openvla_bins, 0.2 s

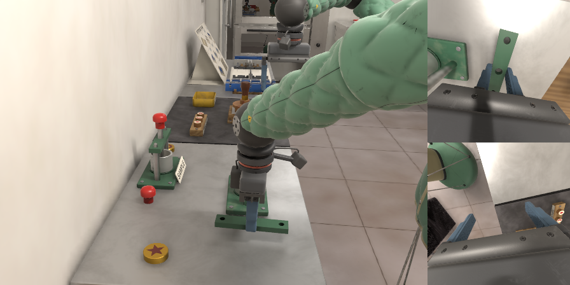R 203 -158 1123, -1 92 39, -100 -4 7, 110. L 78 158 805, -1 92 38, -16 38 -91, 30. Camera 491, 1 -92 -38

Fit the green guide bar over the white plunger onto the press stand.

128 128 128 128 128 128 254 128 112 123 128 151 138 45
